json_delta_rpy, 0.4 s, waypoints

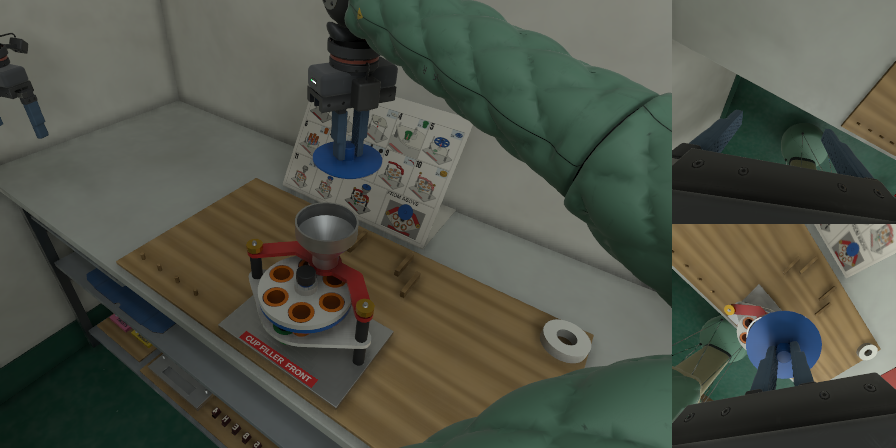R 705 -293 344, 0 0 -100, 72 -69 0, 19. L 713 405 237, 0 0 -100, 0 -100 0, 110. Base. Camera 167 -450 647, 75 24 -62, 33 -94 4

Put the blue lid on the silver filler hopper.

{"right": {"position": {"x": -35.8, "y": 14.8, "z": -56.1}, "rotation": {"roll": 0.0, "pitch": 0.3, "yaw": -0.2}, "grip": 0.12}, "left": {"position": {"x": 0.2, "y": -0.3, "z": 0.1}, "rotation": {"roll": 0.1, "pitch": 0.0, "yaw": 0.0}}}
